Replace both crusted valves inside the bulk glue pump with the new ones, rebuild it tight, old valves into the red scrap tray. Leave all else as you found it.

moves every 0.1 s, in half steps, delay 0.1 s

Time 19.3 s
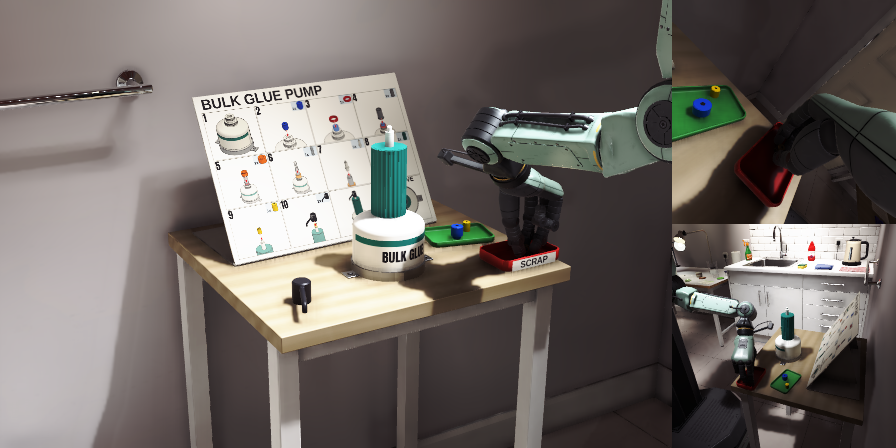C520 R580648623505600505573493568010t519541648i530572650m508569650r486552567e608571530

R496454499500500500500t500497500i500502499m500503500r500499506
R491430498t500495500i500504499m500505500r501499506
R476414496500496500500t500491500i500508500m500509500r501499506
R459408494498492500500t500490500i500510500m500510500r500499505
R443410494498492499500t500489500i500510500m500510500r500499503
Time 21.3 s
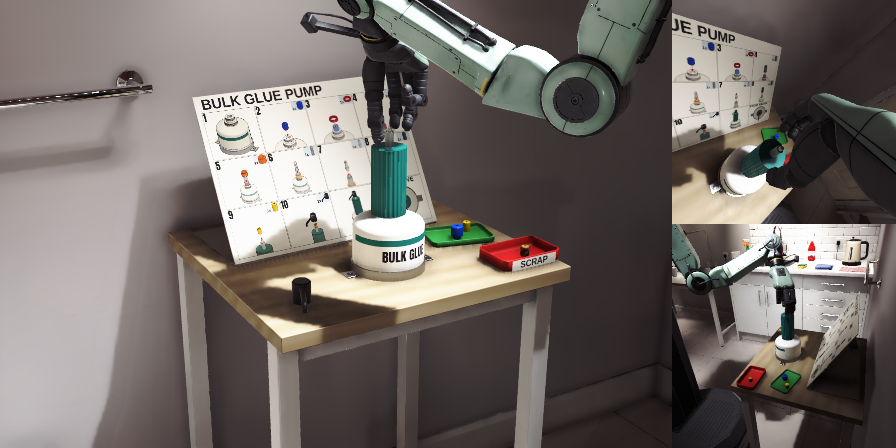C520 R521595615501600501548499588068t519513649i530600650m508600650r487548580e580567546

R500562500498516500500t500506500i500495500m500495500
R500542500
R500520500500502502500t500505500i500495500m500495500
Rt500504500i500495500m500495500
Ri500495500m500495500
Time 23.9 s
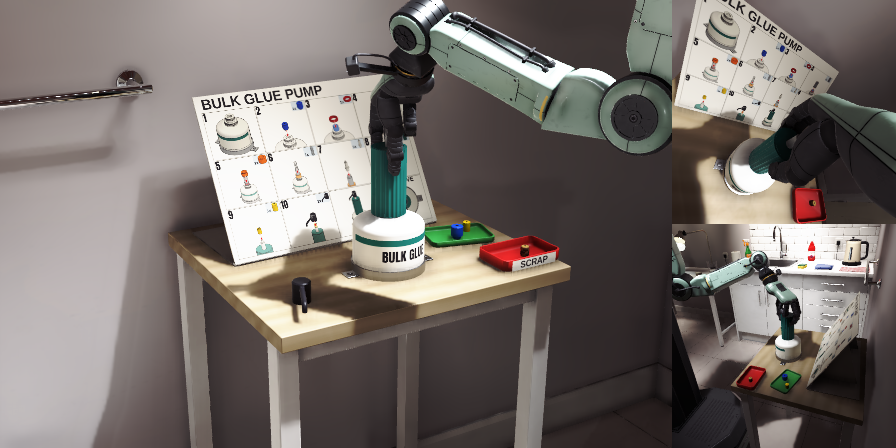C520 R521607615500600499480501598048t519522648i530590650m507589649r487552567e597571538

R498500500500440500500
R500498500500440500500
R500500498500440502500
R498500499500442500500
R500500498500442500500
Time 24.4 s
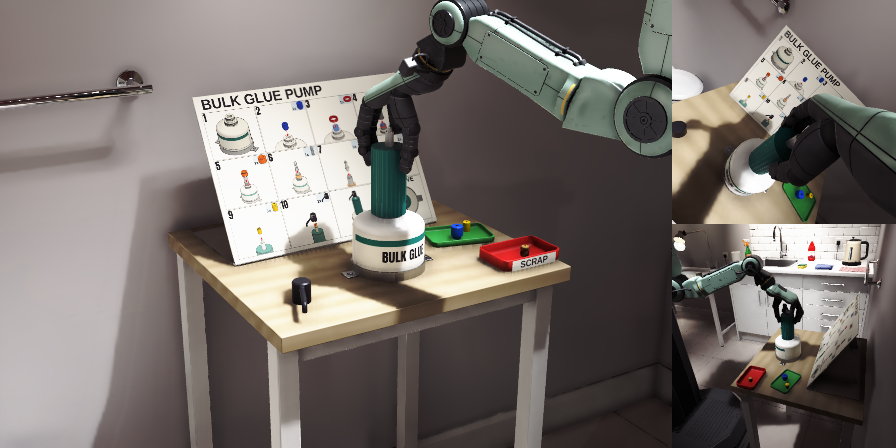C520 R521607615500600500429500570048t518522648i531590650m507589650r487552567e602571536

R500500498498438500500
R500500498498436500500
R500500498500436500500
R500500498500430500500
R500500498500426498500
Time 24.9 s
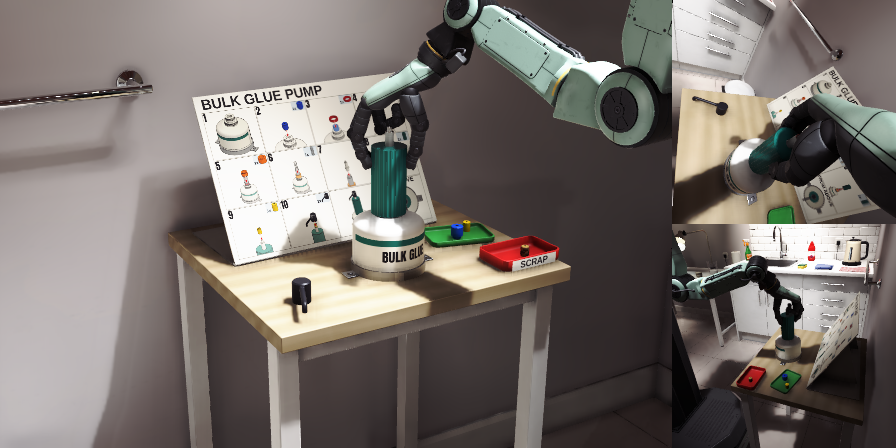C520 R521607616500600500401500517048t518522648i531590650m507589650r487552567e598570544

R500500498500422498500
R500500498498416500500
R500500498498416500500
R500498498500444498500
R500498498500480498500
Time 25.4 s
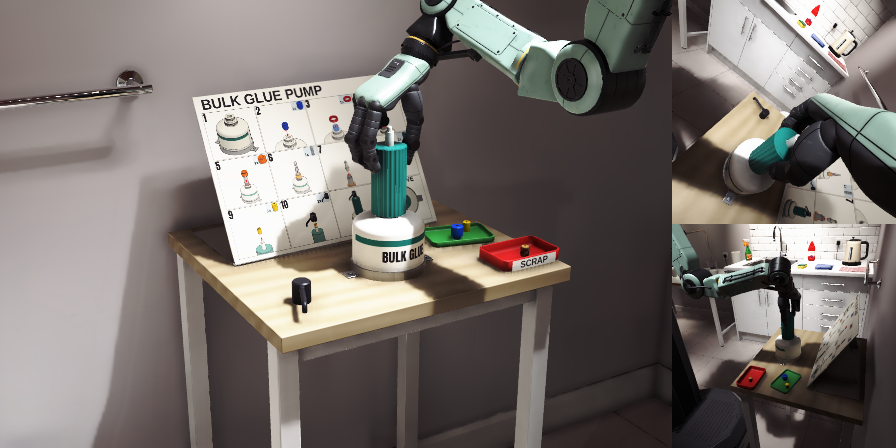C520 R521607616500600500417500445048t519522648i531590650m508589650r487552567e588564563

hold
hold
R501498498500500500500
hold
hold
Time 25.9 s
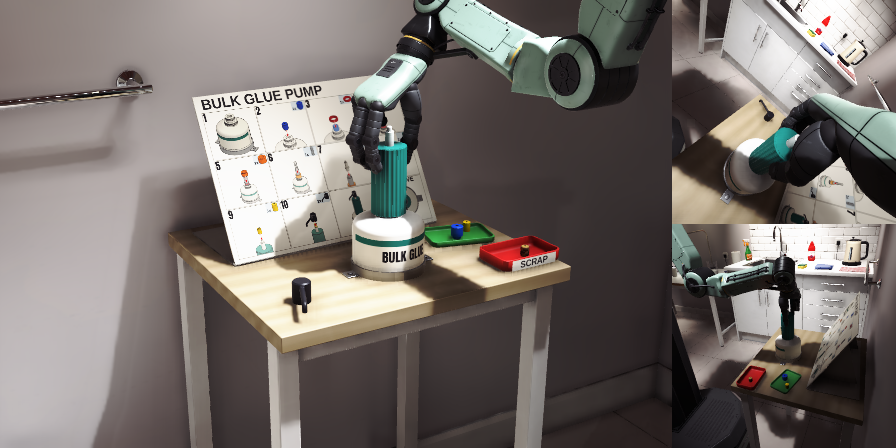C520 R521607616500600500420500440048t518522648i531590650m508589650r487552567e586563565

hold
Rt502520496i499490498m500491497
R501500498t501505500i500498500m500498500
R501500498500500500500t500499500i500501500m500501500
R502500500500498500500
Ri500501500m500501500
R500500500500506500500t501500500i500501500m500501500
R500500500502538500500t501497500i500504500m500504500
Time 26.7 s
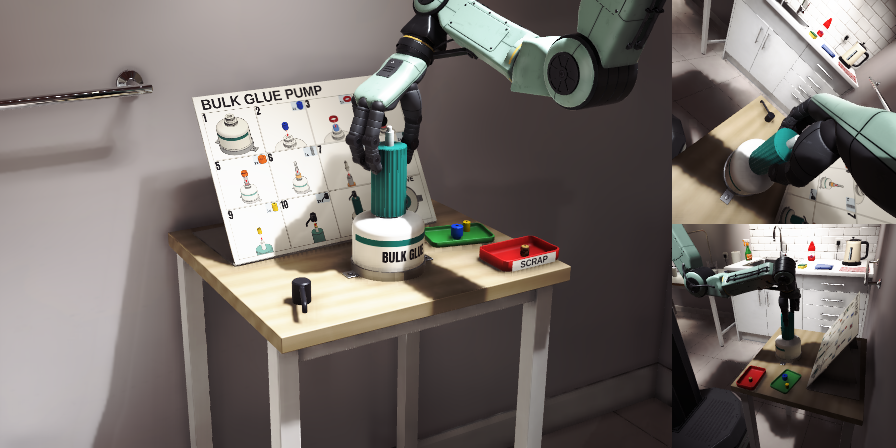C520 R521607615500600500421500439052t518520649i531592650m507591650r487552567e586563566

R500500500502574500500t501494500i500506500m500506500r500498504
R501498498500586500500t501495500i500504500r500497507
R501498498500582500500t501498500m501502500r500497509
R500500500502580501500t501501500r500499507
R499500502502574501500r500500505
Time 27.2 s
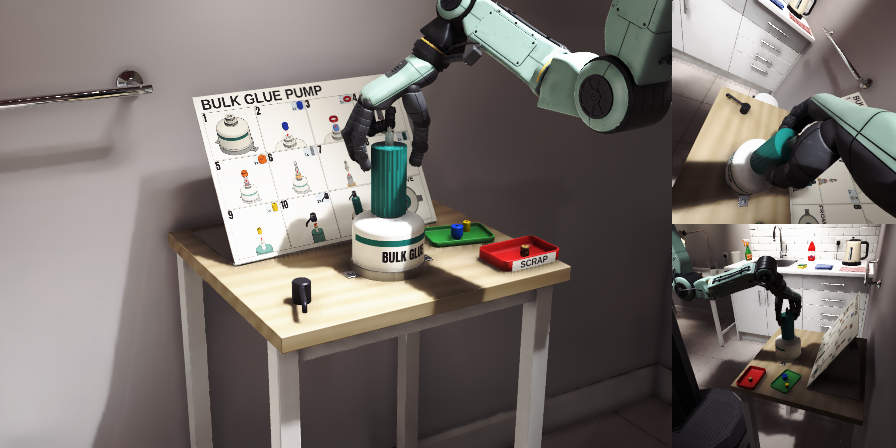C520 R521607615501600499400501495063t519514649i531597650m508597650r487549574e595569551

R499500502502568501500t500501500r500500503
R500498500502564500500
R500498500502562500500
R498498500502560501500
R498500500502558501500
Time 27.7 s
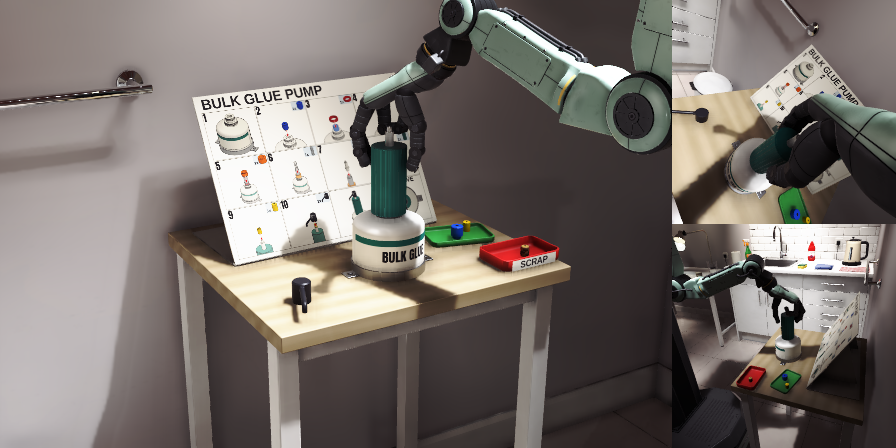C520 R521607615501600499418501557062t520515649i531597650m508596650r487549579e601571538

R500498500502558500500
R500498500500560500500
R500500500500560500500
R498500500502560500500
R498500500502562500500
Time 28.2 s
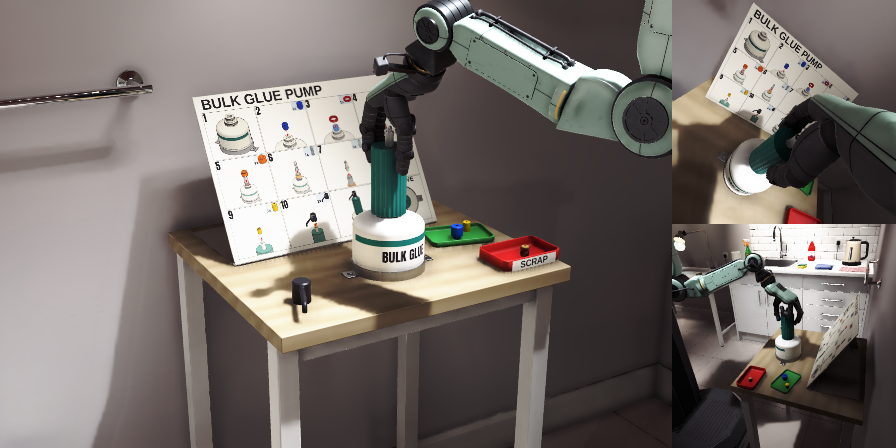C520 R521607615500600499463500593062t519515649i531597650m508596650r487549579e601571536

R498500500500568498500
R498500500498572499500t500501500i500499500m500499500
R498500499500576500500t500504500i500496500m500496500
R500500498500580500500t500505500i500495500m500495500
R500500500498572499500t500505500i500495500m500495500
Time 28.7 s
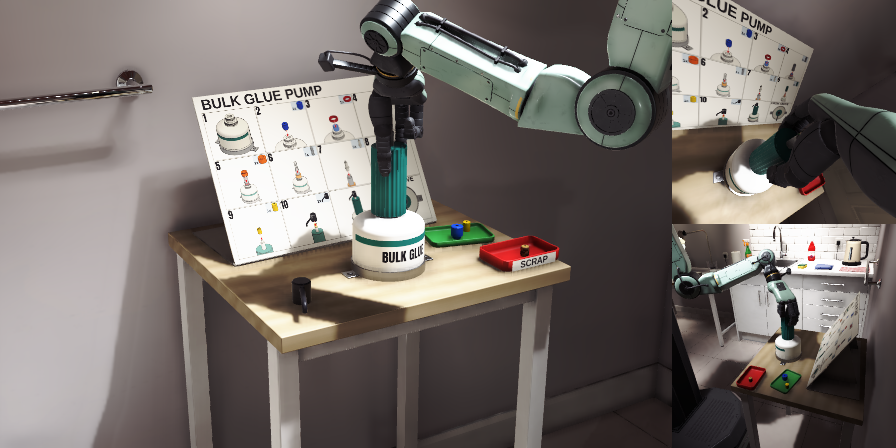C520 R521607615500600500521500598061t520516649i531596650m508596650r487549579e589569542

R498500500498540499500t500504500i500495500m500495500
R500500500500508498500t500499500i500495500m500495500
Rt501503500i500499500m500498500
R500500500498486500500t501510499i500497499m500496499r500500498
R498500499498454500500t501516498i499495499m499494498r500500496
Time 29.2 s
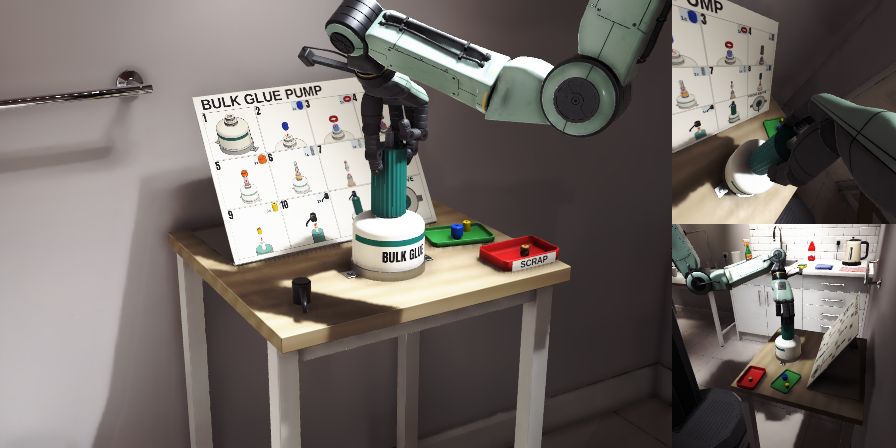C520 R521607615500600501558499582052t519518649i531590650m508590650r487549579e580567546

R500500500500426500500t501516498i499493499
R502500500500420500500t501516498i499491499m500491498r500500496
R502500500500426500500r500500497
R500500500500428502500r500500497
R500500500500432502500r500501497
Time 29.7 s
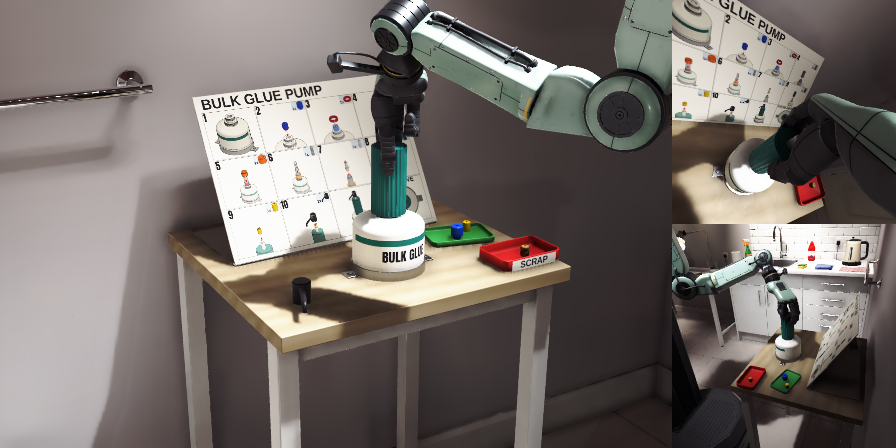C520 R521607615501600500500500600050t520521649i531590650m508590650r487549574e594570539

R500500500500438502500
R500500500500440502500t500516497m500492498r500501497
R500500500500440500500
R500500500500440500500r500501497
R500500500500442502500
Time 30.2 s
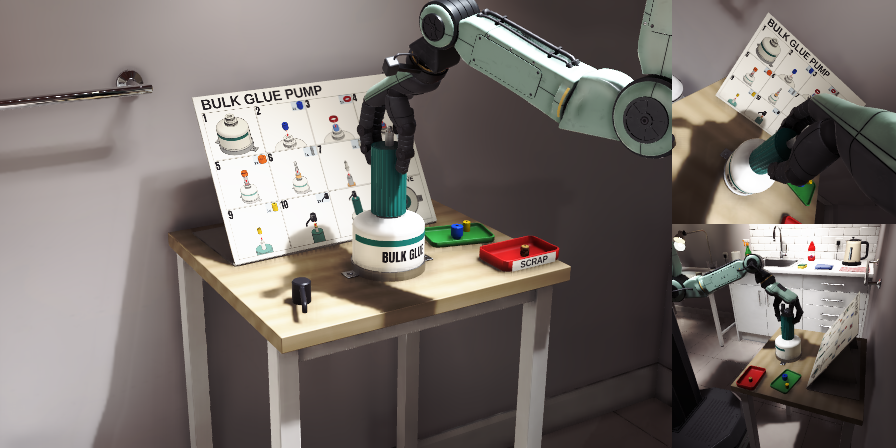C520 R521607615500600500442500582050t520521649i531590650m508590650r487550569e602571536

R500500500500442500500
R500500500500440500500
R500500500498436500500
R500500500498436500500
R500500500500432500500
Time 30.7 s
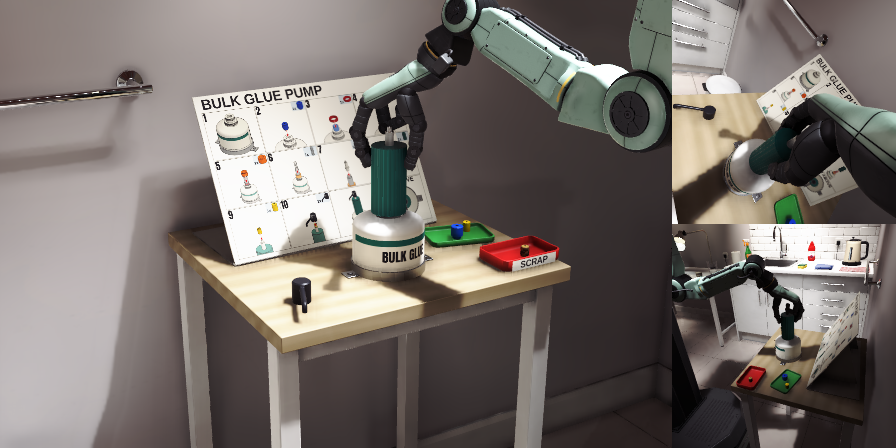C520 R521607615500600500407500536050t519521649i531590650m508590650r487551567e599570541

R500500500500426500500
R500500500500422498500
R500500500500418498500
R500500500498416500500
R500498500498442500500t499516498r500501500
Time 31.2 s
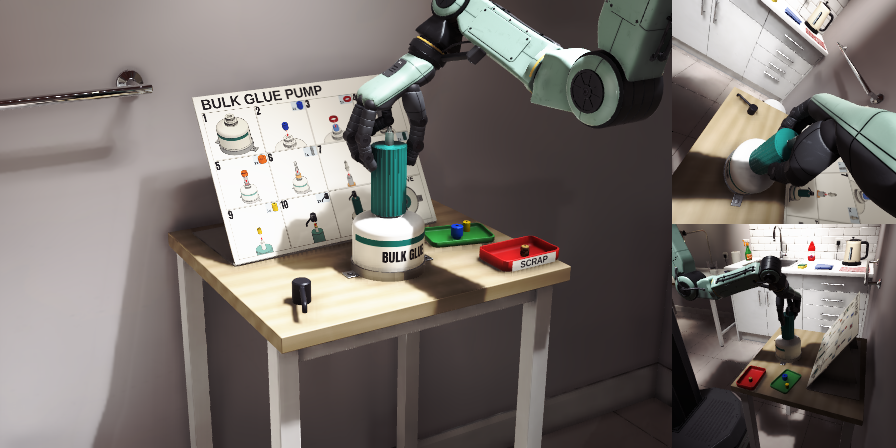C520 R521607615500600501407500464050t519521649i531590650m508590650r487551567e591566558

hold
hold
R500500500500498500500t499514498i500494499m500494498
Rt500506499i500497499m500497499
R500500500500498498500t501500500i500501500m500500501
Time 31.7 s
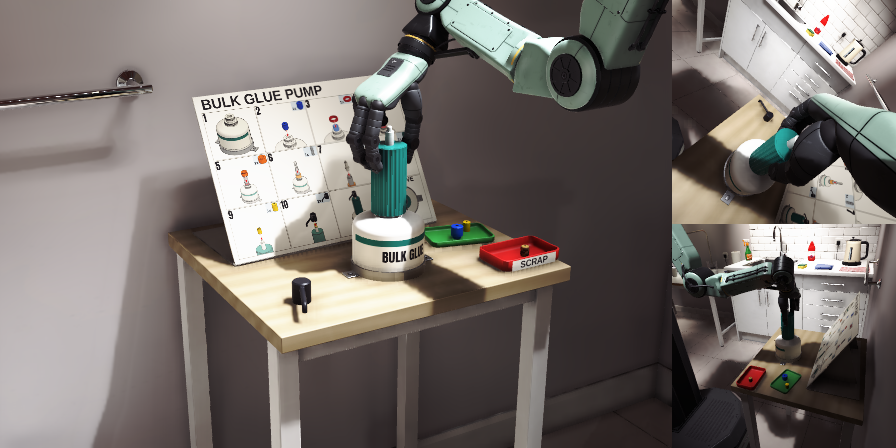C520 R521607615500600500419500441050t518521649i531590650m508590650r487552567e586563565

R500500500500504498500t501499500m500501500
R500500500500538500500i500501500
R502500500500574500500t500499500m500501499
R501500498500584500500t500498500i500502500m500502500
R501500498502582501500t500495500i500506500m500506500r500499502
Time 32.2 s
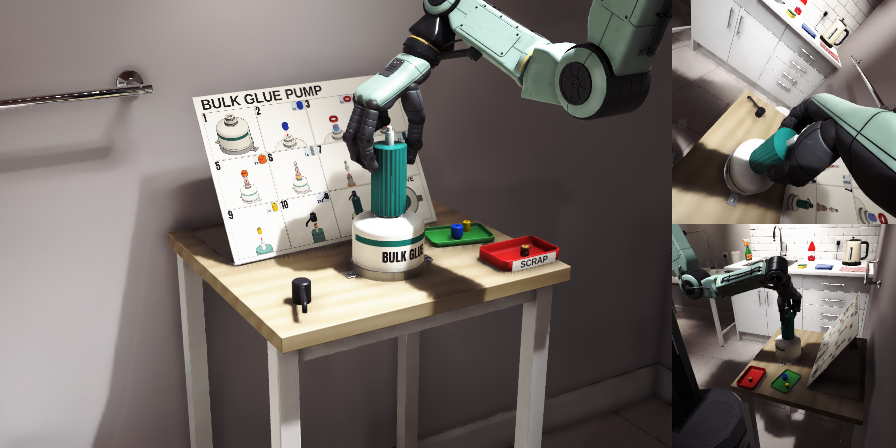C520 R521607615501600499406500466054t519519649i531592650m508591650r487552567e591566559

R500500500502578501500t500497500r500498506
R498500500502572500500i500503500m500503500r500499506
R498500500502566500500r500499507
R500500500502564501500r500499506
R502500500502564501500r500499505
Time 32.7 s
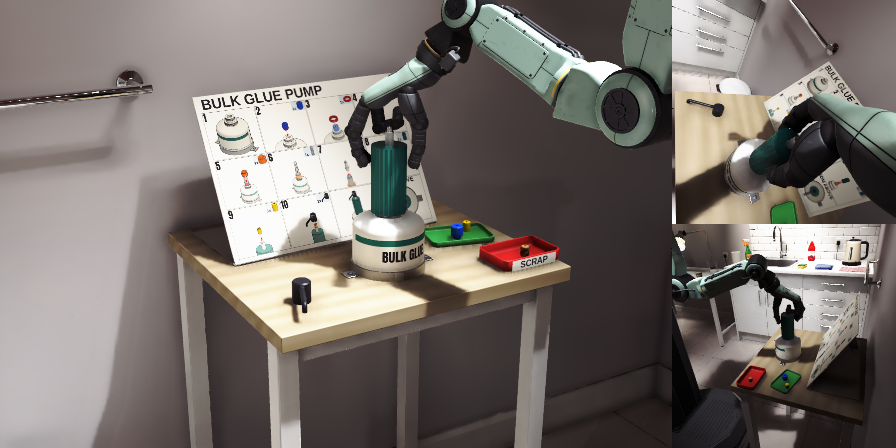C520 R521607615501600499407501536063t519515649i531597650m508597650r487550574e599570542

R500500498500562500500
R498500499500560500500
R498500500502560500500
R500500500502560500500
R500500500502558500500
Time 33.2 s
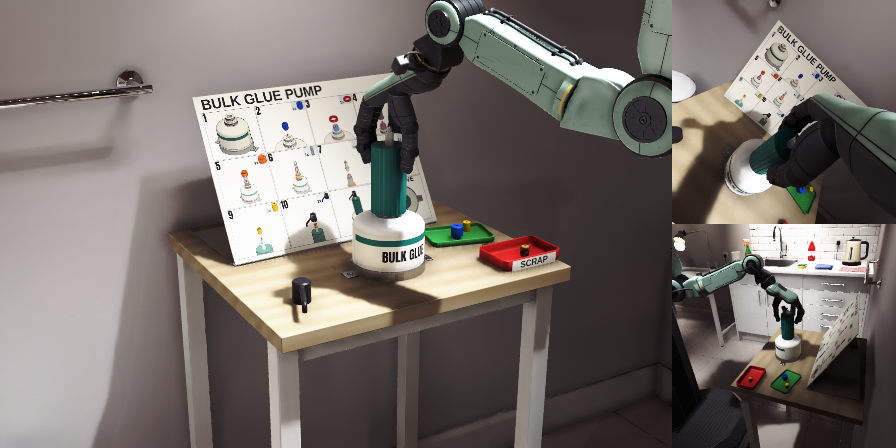C520 R521607615500600499439501579063t519515649i531597650m508597650r487549579e602571536

R500500500500558500500
R500500500500564500500
R498500500500570498500
R498500500500570498500t500501500i500499500m500499500
R500500500500574498500t500505500i500495500m500495500
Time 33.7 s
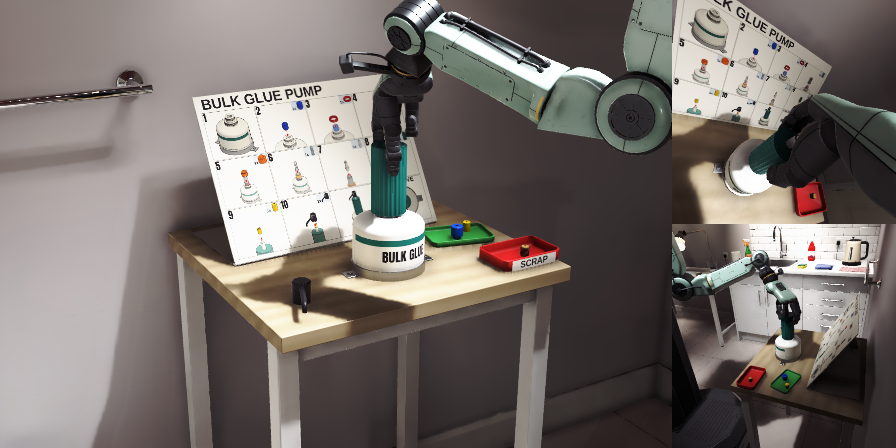C520 R521607615500600500502500600063t519515649i531597650m508597650r487549579e595570539

R500500498500580500500m500495500
R498500499500570500500t500505500i500495500m500494500
R498500500498536499500t500504500i500495500m500494500
Rt501499500i500495500m500499500
R502500500498498499500t501501500i500499500m500498499
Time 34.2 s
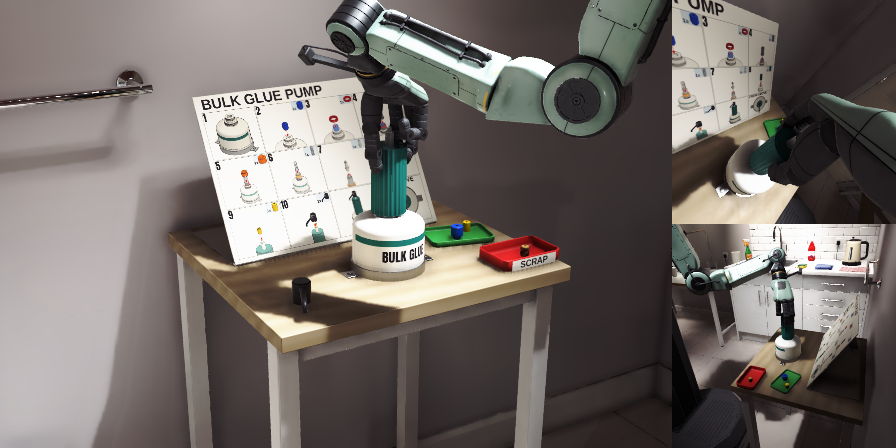C520 R521607615499600501558499582053t519519649i531591650m508591650r487549579e580567546

R501500498500482500500t501508499i499498499m500496498r500500499
R500500498500450500500t501515498i499495499m500493498r500500496
R500500500500424500500t500516497i499493499m500493498
R500498500500420500500t500516497i499492499m500491498r500500496
R502498500500426500500r500500497
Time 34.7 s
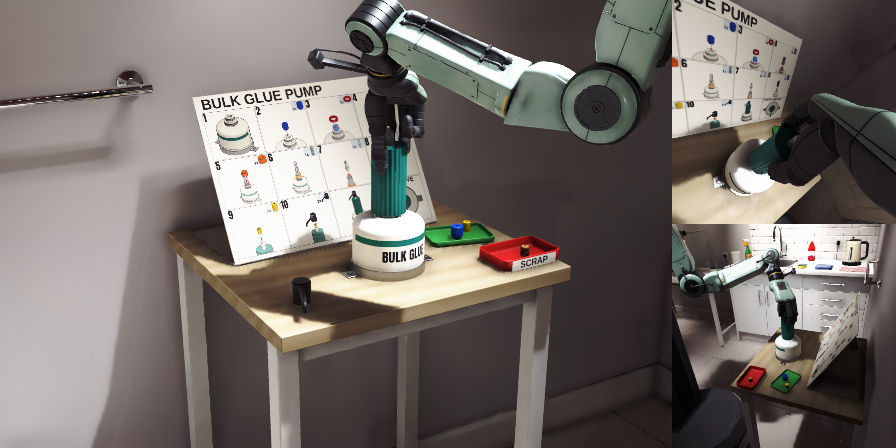C520 R521607615500600500527500596050t520521649i531590650m508590650r487549576e588569542

R500500500500430502500t500515498r500500497
R500500500500434502500r500501497
R502498500500438502500
R500500500499440502500r500501497
R500500500498440500500
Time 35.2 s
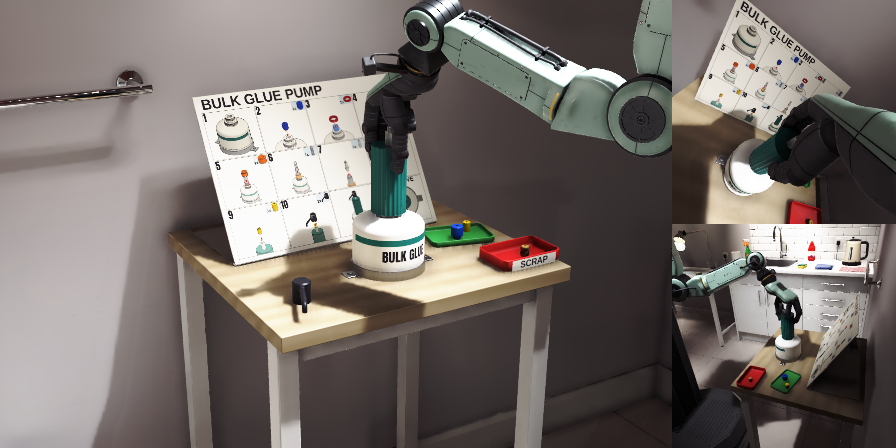C520 R521607615501600500462500592050t520521649i531590650m508590650r487550571e601571536

R502498500500440500500r500501497
R500500500500442502500
R500500500500442500500
R502498500500438500500
R500500502498436500500
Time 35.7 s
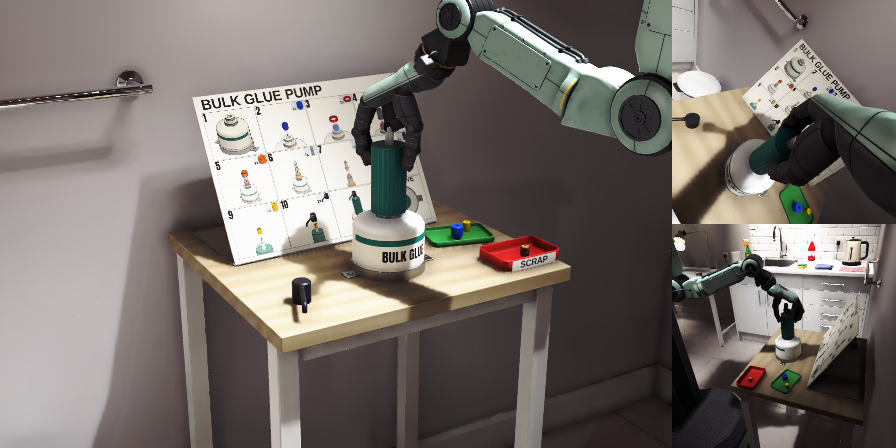C520 R521607615500600500421500561050t519521649i531590650m508590650r487551568e601571538

R500500502498436500500
R500500500500432500500
R500500500500426498500t499516497r499501500
R500500502500422498500
R500500502498418500500
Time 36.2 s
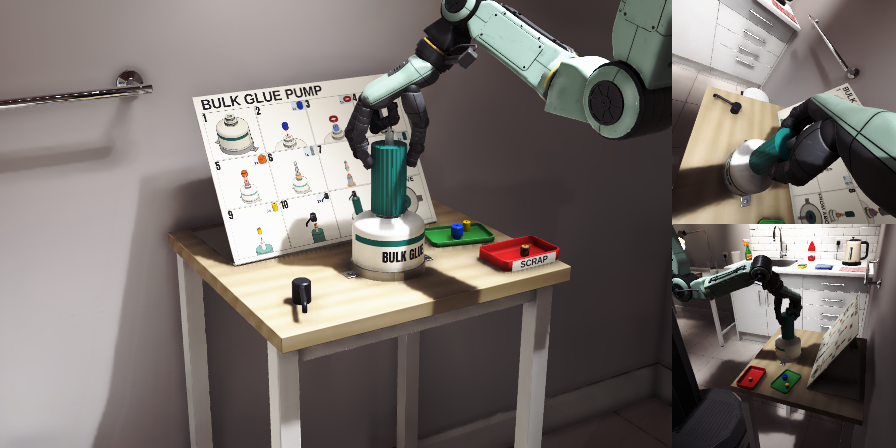C520 R521606615500600500400500494050t519521649i531589650m508590650r486551568e595569551

R500498500498418499500
R500498500500446498500
R500500500500480498500
R500498500
hold
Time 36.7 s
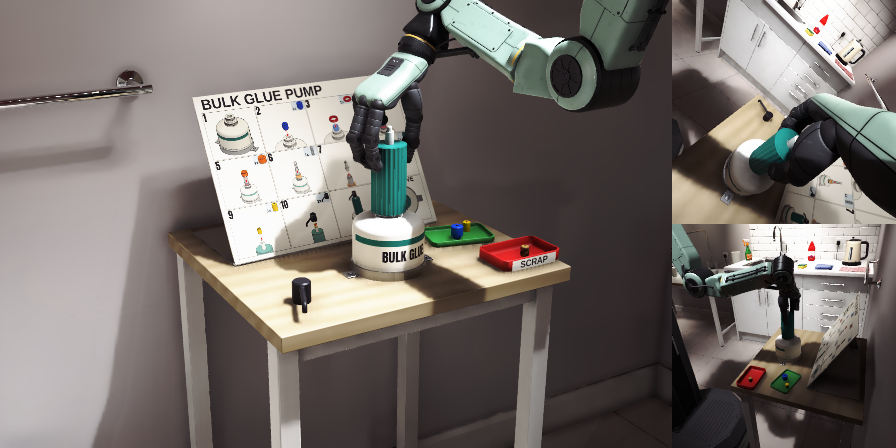C520 R521606615499600500419500442050t519521649i531589650m509590650r486552568e587563565

R500500502500500500500t499513498i500494499m499494499
Rt500505500i500498500m500498500
R500500500500498500500t500499500i499500500m501500500
Ri500501500m501500500
R500500500500502498500t500499500i500501500m500501500
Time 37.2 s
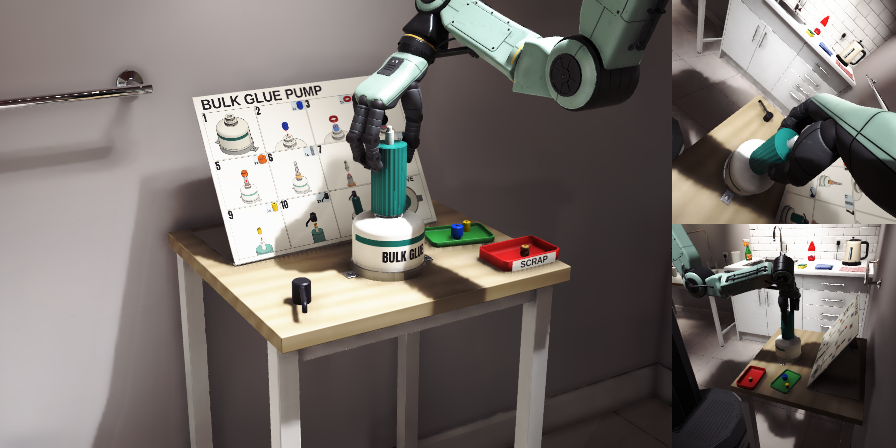C520 R521606615499600500419499441051t519520649i531590650m508591650r486552568e586563565

R500500500500532498500i500501500
R500500500500570500500t500498500i500503500m500503500
R502500500502584500500t500496500i500505500m500505500r500499503
R501500498502582500500t500497500r501497507
R500500498500578502500r501497508
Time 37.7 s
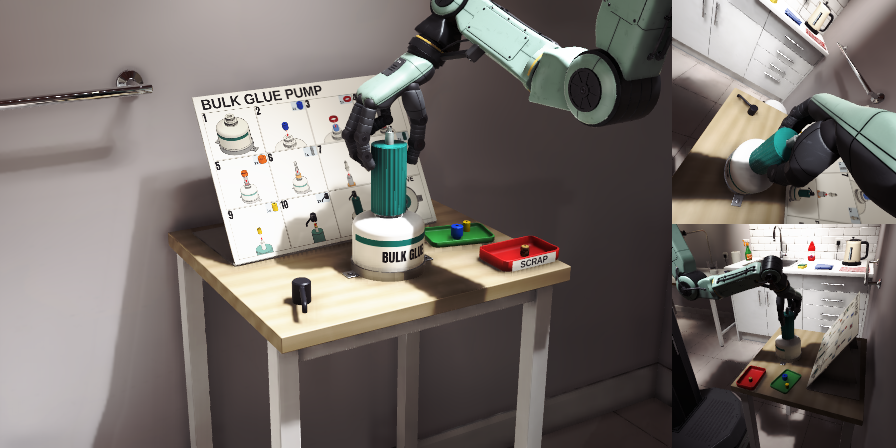C520 R521606616501600499402501480058t519517649i531594650m509594650r486551568e592567555

R500500500500574502500r500498507
R500500500502568500500r500500505
R500500498502564500500r500500503
R500500498502562501500
R500500500502560500500r500500501
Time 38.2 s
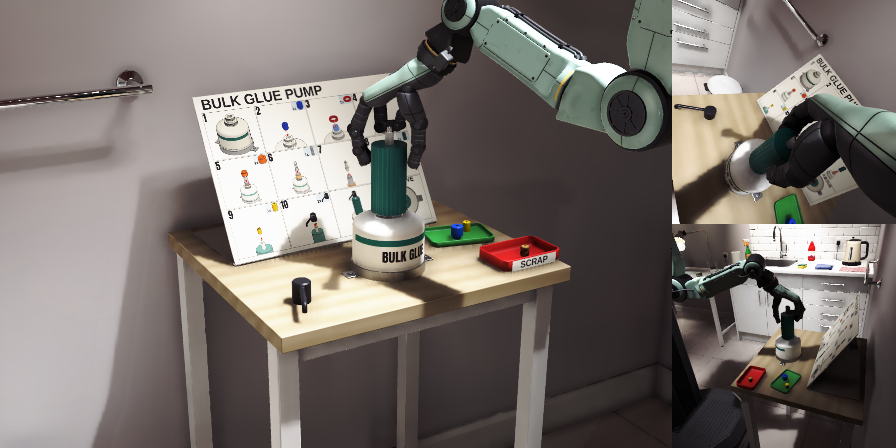C520 R521606615500600499412501547062t519515649i531596650m509597650r487549579e600571540

R500500500502560500500
R498500500502560500500
R498502499500560500500
R500500498500558500500
R500500500500558500500
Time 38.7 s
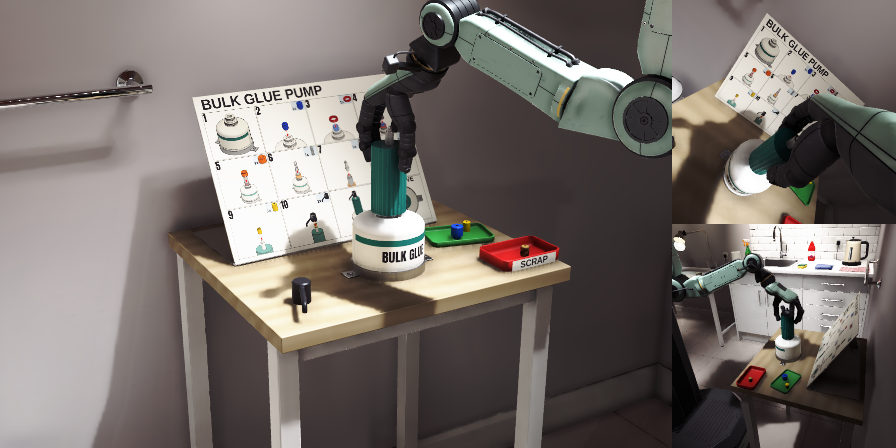C520 R521606615500600500453500588062t519515649i531596650m509597650r487548580e601571536

R498500500500564500500
R498500500500568498500
R498500500500570498500t500501500i500499500m499499500
R500500500500576498500t500504500i500496500m499495500
R500500498500580498500t500505500i500495500m500494500
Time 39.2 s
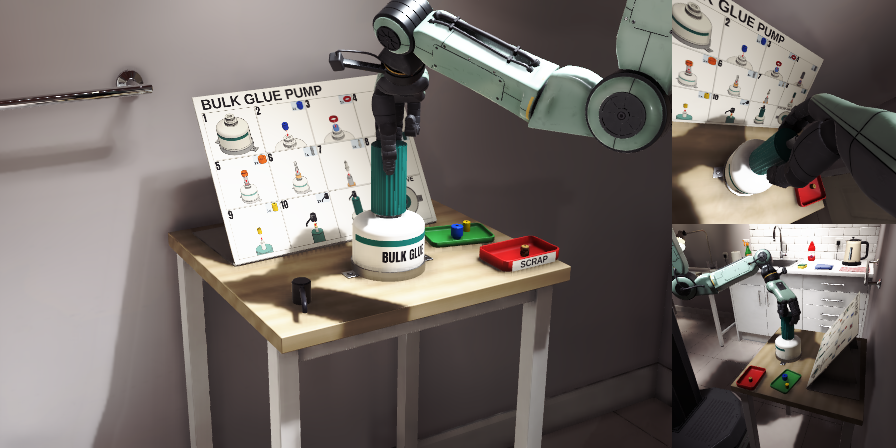C520 R521606615500600500507500600062t519515649i531596650m509597650r487549580e592570540

R498500499500572498500t500505500i500495500m500494500
R498500500498540499500t500504500i500495500m500494500
Rt500499500i500495500m500499499
R502500500498496500500t501503500i500499500m500497499
R501500498500484500500t501510499i499497499m500495498r500500497
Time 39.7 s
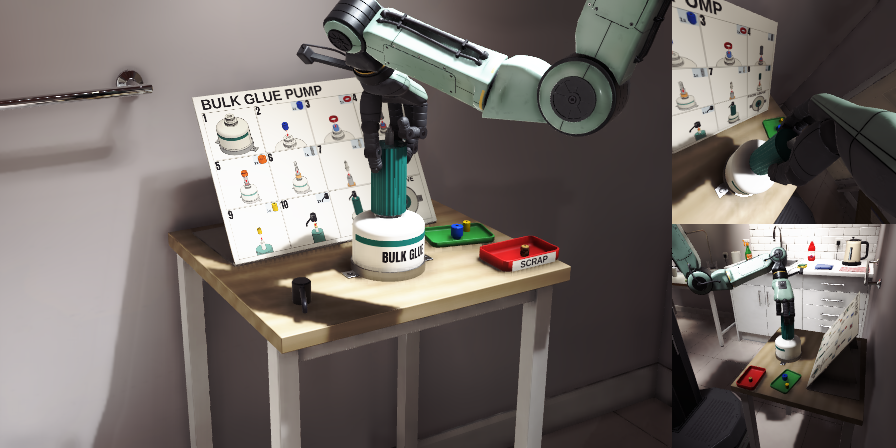C520 R521606616500600500559500581052t519519649i531589650m508591651r487549580e580566546

R500500498500454500500t501516498i499494499m500492498r500500496
R500500500500426500500i499493499
R502500500500420500500t500516498i500491499m500490498r500500497
R502500500500424500500r500500497
R502500500500428502500t500516497r500500497
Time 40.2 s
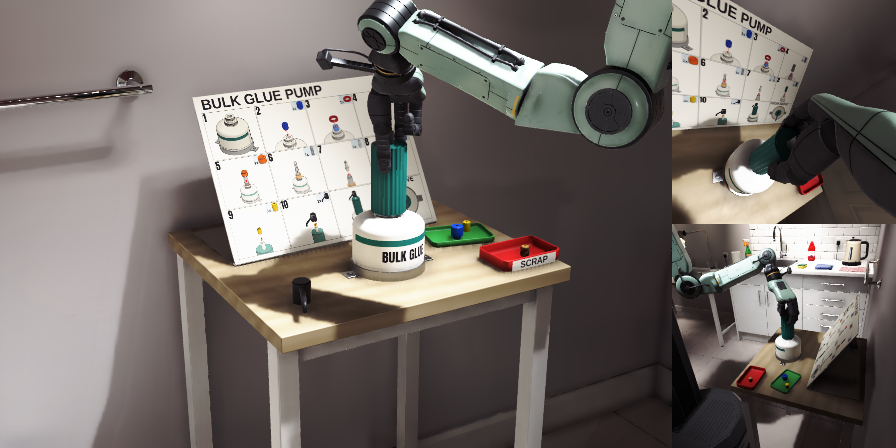C520 R521606615501600500514500599050t520521649i531589650m508590650r487549575e591570541

R500500500500434502500i499492499r500501497
R501500498500438502500r500501497
R502500500500438502500
R502500500500440500500r500501497
R500500500500442500500
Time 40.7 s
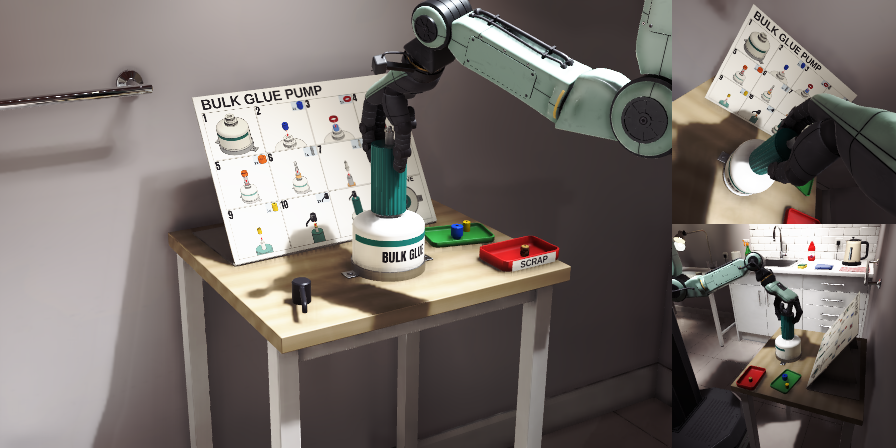C520 R521606615500600500452500588049t520521649i531589650m508590650r487550571e601571536

R500500500498442500500
R502500500498440500500r500501499
R502500500498438500500
R500500500500438500500
R500500500500436500500
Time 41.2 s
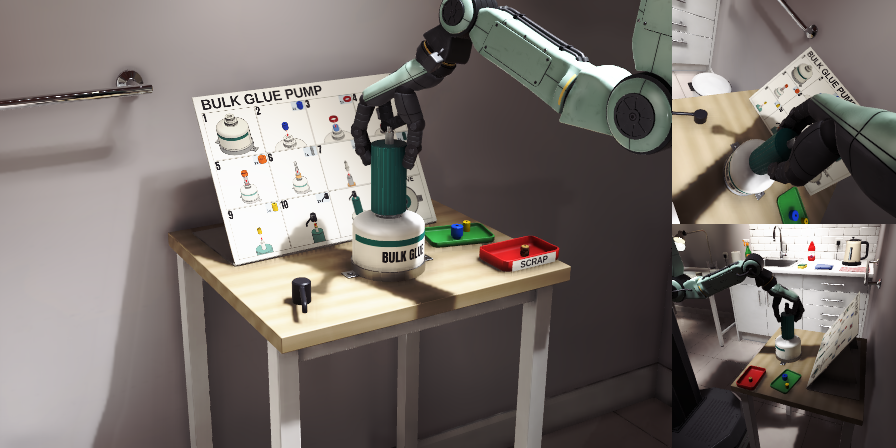C520 R521606615500600500412500547049t520521649i531589650m508590650r486551568e600571539

R502500500498432500500
R500500502498426499500
R500500502500422498500
R500500500500418500500
R500500502500416498500
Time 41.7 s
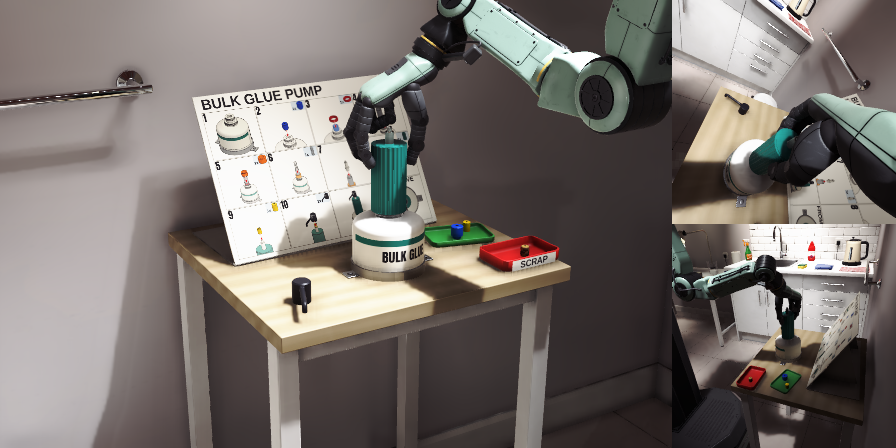C520 R521606615500600500402500480049t520521649i531589650m508590650r486551568e593568554

R500500502500442498500
R500500502498478499500
Rt499516498m500492498
R500500500
Rt499514498i499494499m500493498
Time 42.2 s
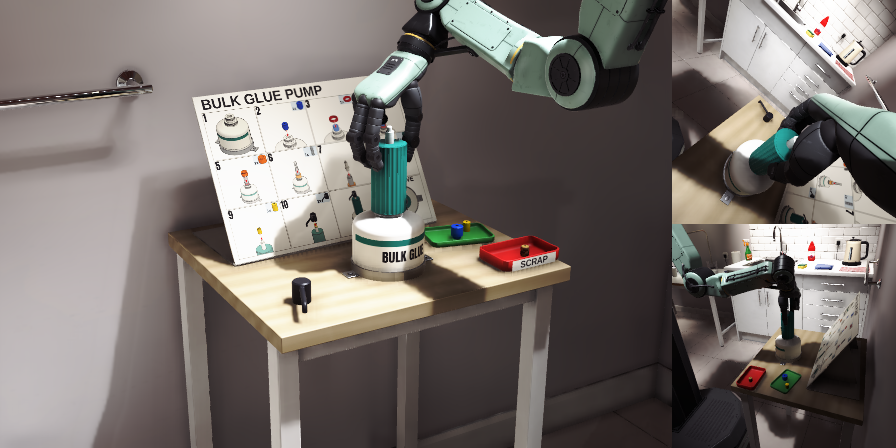C520 R521606615500600499419499441049t520521649i531589650m508590650r486551568e586563565

Rt500506499i500497499m500497499
R500500500502498500500t501500500i500501500m499500500
R500500500502496500500t501499500m500501500
R500500500500500500500i500501500
R500502502500530500500t500499500i500501500m500501500
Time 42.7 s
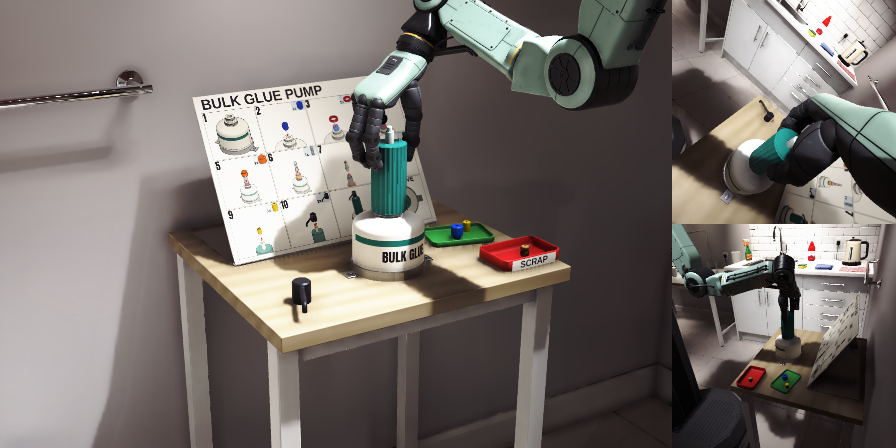C520 R521606615500600500420500440052t520519649i531590650m508591650r486551568e586563565

R500502502500568500500t500498500i500502500m500502500
R501500498500584500500t500495500i500507500m500506500r500499502
R501498498500582500500t499497500i499507500r500499506
R500498498500578502500i499504500r500497508
R500500500502574501500i499500500r500498508
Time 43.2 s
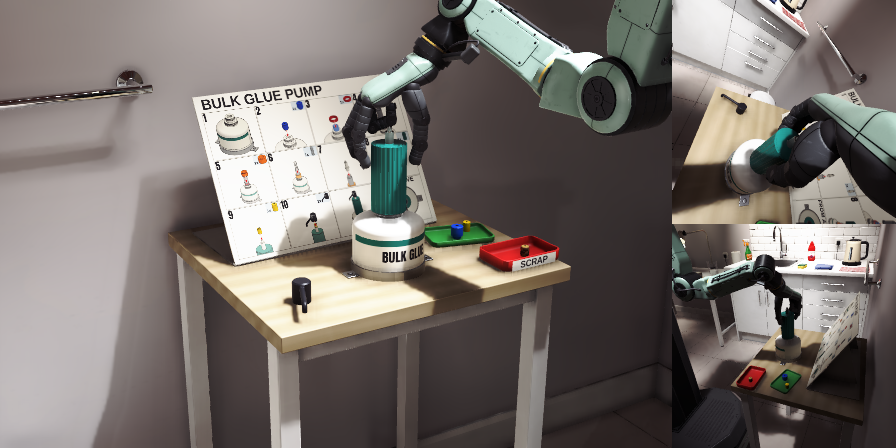C520 R521606615501600499400501501063t520515649i531598650m508597650r487550572e594568552

R500502500502568500500i500499500r500499505
R500500500502564500500m500499500r500500503
R500498498502562500500
R500500498502562500500r500500501
R498500500502560501500
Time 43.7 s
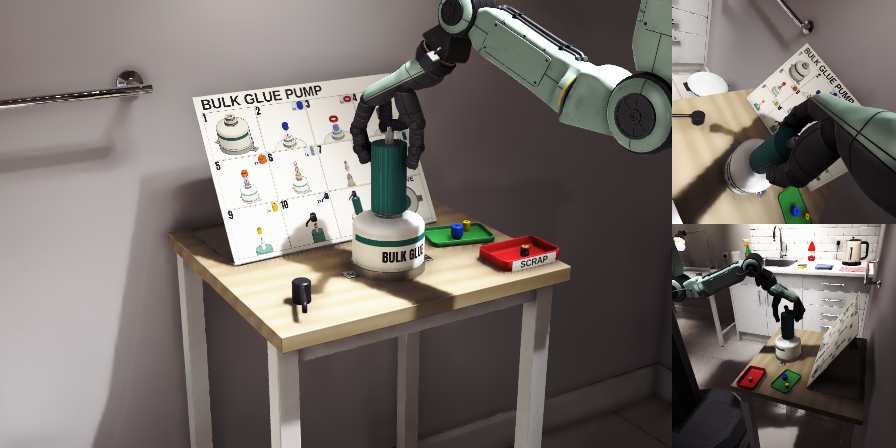C520 R521606615501600499421501561063t519515649i531597650m508597650r487548579e601571538

R498500500500560502500
R500500500500560500500
R500500498500558498500
R498500499500558500500
R498500500500562500500
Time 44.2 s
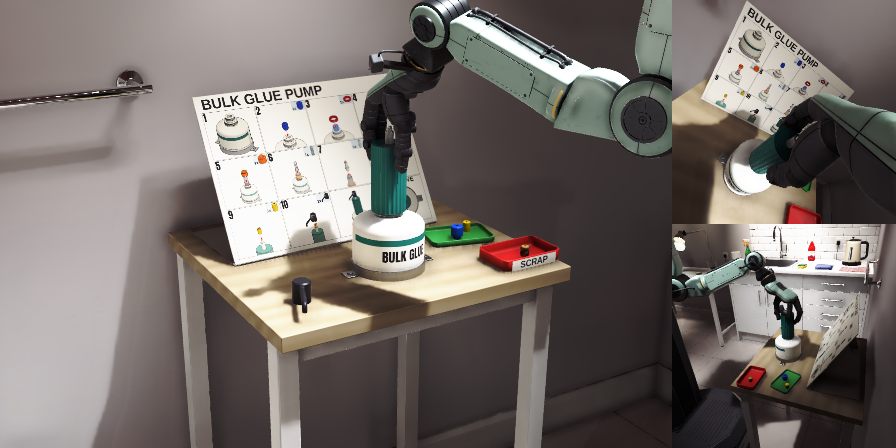C520 R521606615500600499467500594063t519515649i531597650m508597650r487548579e601571536

R500500500500568498500
R500500500500572498500m500499500
R498502500500576498500t500504500i500496500m500495500
R498502500500582498500t500505500i500495500m500494500
R500500500500574498500t500505500i500495500m500494500
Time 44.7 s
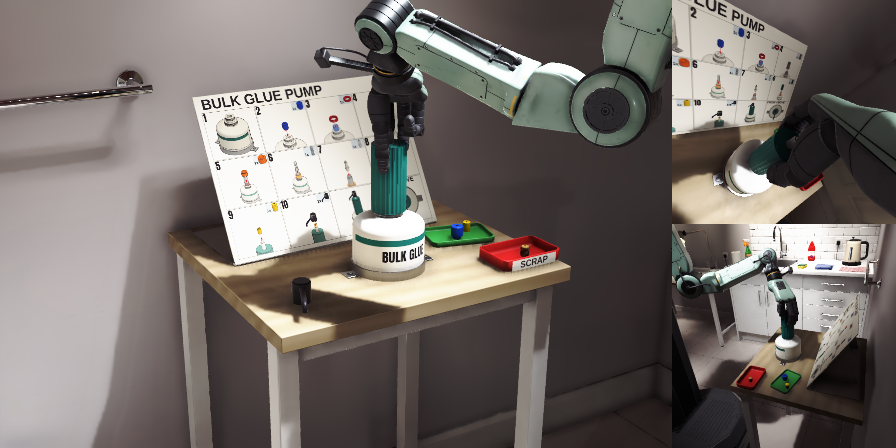C520 R521606615499600500535500594058t519517649i531595650m508593650r487548579e589569542

R500498500498540499500t500504500i500494500m500494500
R500500498t500499500i500494500m500499500
R500500498498498500500i500494500
R500500498500486500500t501505499i500498499m500496498
R500502498500454500500t501512499i499495499m499492498r500500497
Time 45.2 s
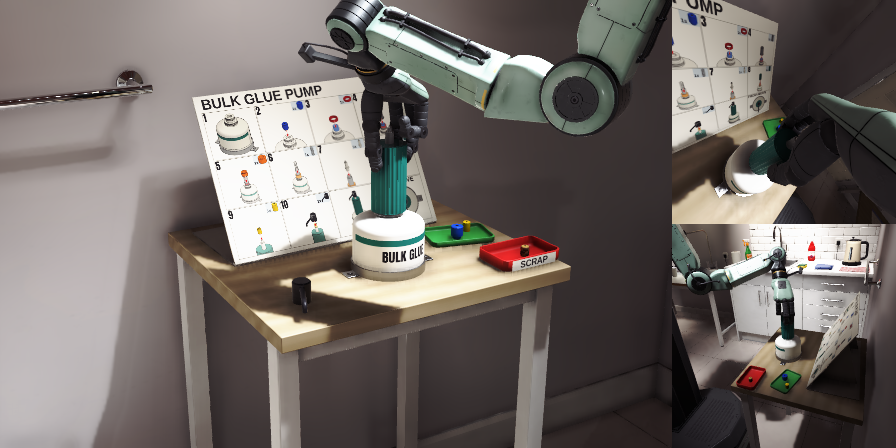C520 R521606616500600500557500582053t519518649i531589651m509591651r487548579e580566546

R500500498500424500500t501517497i499492498m499491497r500500496
R500500498500418500500t501515498m500491498
R500500500500424500500t500515498i499490499m500490498r500500497
R500500500500428502500r500500497
R500500498500432502500r500500497
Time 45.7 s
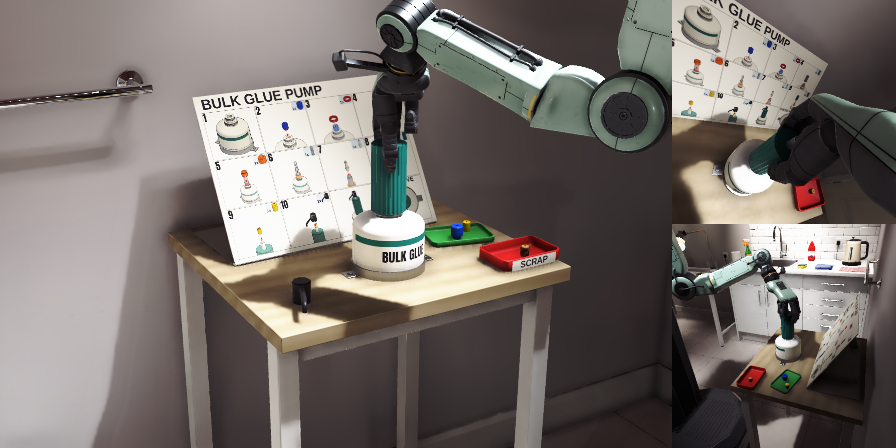C520 R521606616501600500500500600049t520521649i531589650m508589650r487548575e594570539

R501500498500436500500i499492498r500501497
R501500498500438500500
R502500500499440502500r500501497
R502500500499440502500
R502500500500440502500r500501497
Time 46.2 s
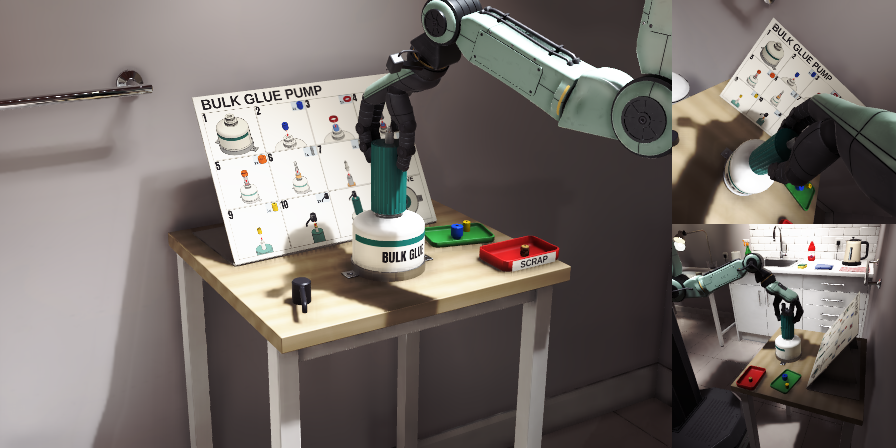C520 R521606615500600500438500579049t519521649i531589650m508589650r486550570e602571536

R502500500500440500500
R502500500500438500500
R502500500498436500500r500501499
R502500500498434500500
R502500500498430500500
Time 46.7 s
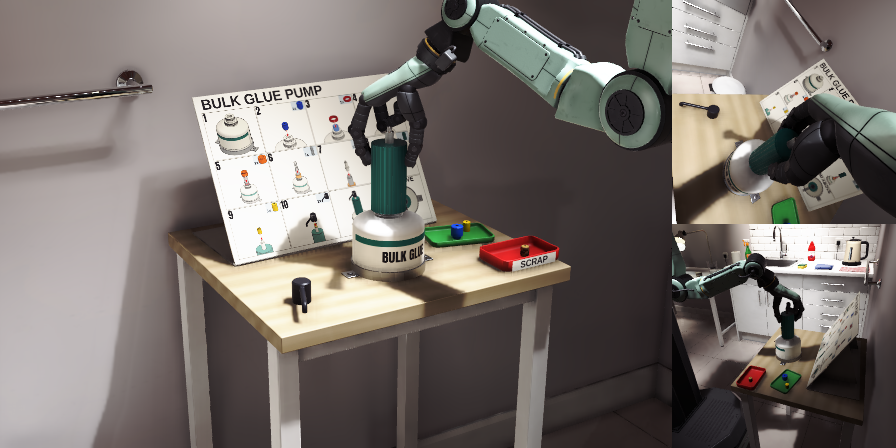C520 R521606615500600500407500536049t519521649i531589650m508589650r486551567e599570542

R502500500498426500500
R502500500498422500500
R502500500498416500500
R500500502498416500500
R500498502498442500500
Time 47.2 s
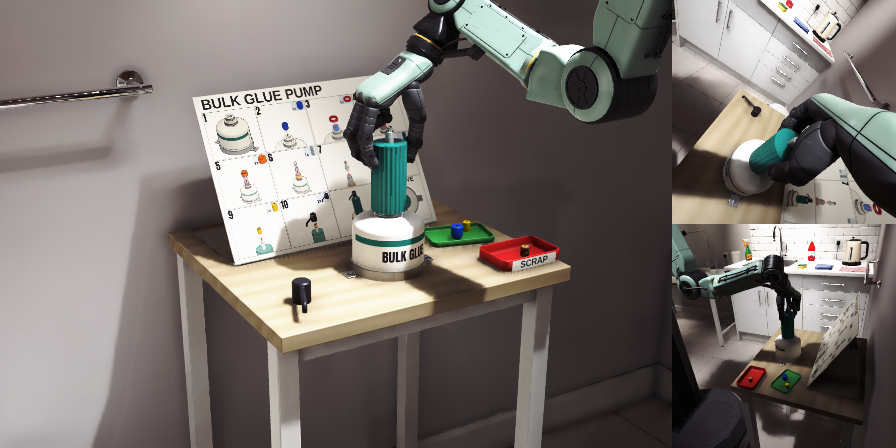C520 R521606615500600500410500457049t519521649i531589650m508589650r486551567e591566558

hold
hold
R502500500500498500500t499513498i499493499m500493498
Rt500505499i500497499m500497499
R500500502500498498500t501500500i500501500m500499500
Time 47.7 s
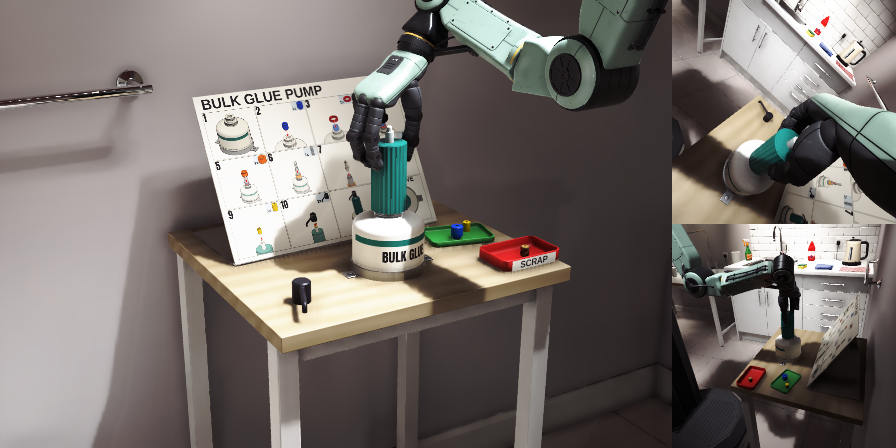C520 R521606615500600500419500441049t519520649i531589650m508589650r486551567e586563565

R500500502500504498500t501499500m500501500
R500500500500538500500
R502500500500574500500t500499500i500501500m500501500
R502500500500584502500t500498500i500502500m500502500
R500500500502580501500t500495500i500506500m500507500r500499502
